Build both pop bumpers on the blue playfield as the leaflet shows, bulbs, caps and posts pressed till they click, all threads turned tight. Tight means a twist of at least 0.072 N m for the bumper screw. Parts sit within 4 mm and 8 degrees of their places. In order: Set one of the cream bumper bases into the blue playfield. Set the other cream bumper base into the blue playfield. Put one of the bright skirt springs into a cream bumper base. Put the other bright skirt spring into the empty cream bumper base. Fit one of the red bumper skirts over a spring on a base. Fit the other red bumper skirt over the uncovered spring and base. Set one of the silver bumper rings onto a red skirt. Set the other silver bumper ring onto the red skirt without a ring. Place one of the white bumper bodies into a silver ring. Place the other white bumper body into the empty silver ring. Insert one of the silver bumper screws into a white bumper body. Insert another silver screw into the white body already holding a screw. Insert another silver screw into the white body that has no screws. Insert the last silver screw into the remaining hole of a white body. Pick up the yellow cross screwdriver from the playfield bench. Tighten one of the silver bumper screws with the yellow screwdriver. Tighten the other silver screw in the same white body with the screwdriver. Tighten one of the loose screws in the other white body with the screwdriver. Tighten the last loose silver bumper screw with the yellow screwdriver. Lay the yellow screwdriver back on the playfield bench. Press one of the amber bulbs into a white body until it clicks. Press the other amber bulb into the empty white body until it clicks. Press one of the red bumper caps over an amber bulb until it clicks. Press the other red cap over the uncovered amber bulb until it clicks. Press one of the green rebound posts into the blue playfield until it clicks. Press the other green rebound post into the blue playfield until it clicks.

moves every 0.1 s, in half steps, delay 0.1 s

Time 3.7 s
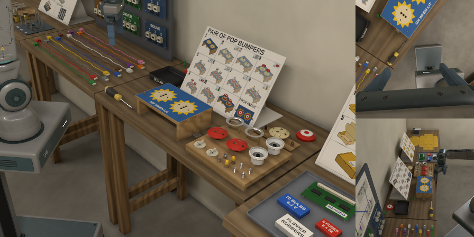C532 R448632596501600500490500400110e368568555

hold
B501500496
B503500486
B507500471
R503500497 B510500456
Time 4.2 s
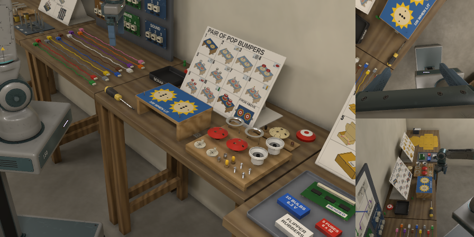C532 R449632593501600500488500401110e369568555

B513499445
B515499437
B517499431
B518499427
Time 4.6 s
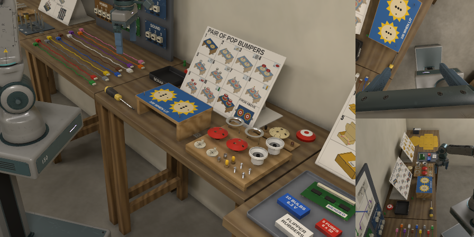C532 R461632574501600500471500404110e374568551

R500500497 B518499425
B518499427
B517499432
B515499439
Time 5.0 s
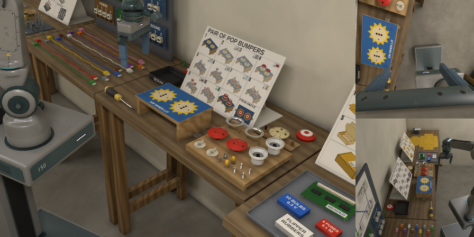C532 R470632547501600500451500413110e380568543

R499500502 B512499449
B509499461
R500500503 B506500475
B503500489
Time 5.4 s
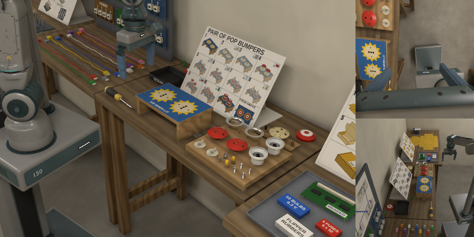C532 R472632528501600500439500421110e384568537

R500498503 B506500499
B518500502
B533500501
B546500500
